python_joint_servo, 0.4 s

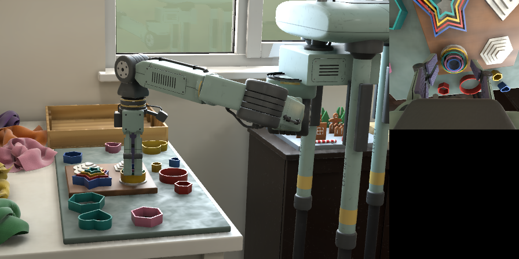R joints -63 104 78 115 -108 -94 -45, 652 23 76, 0 0 -100, -16 -99 0, 72. Torso joints 618. Base. Camera 872 1527 547, -24 -94 -24, -97 24 2
arm.servo_j([-1.100, 1.819, 1.362, 2.005, -1.884, -1.648, -0.785])
arm.gripper.move(0.072)
torso.move(0.618)
base.move(0.000, 0.000, 0.000)

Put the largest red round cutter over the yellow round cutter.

arm.servo_j([-1.142, 1.865, 1.296, 2.097, -1.962, -1.647, -0.925])
arm.gripper.move(0.088)
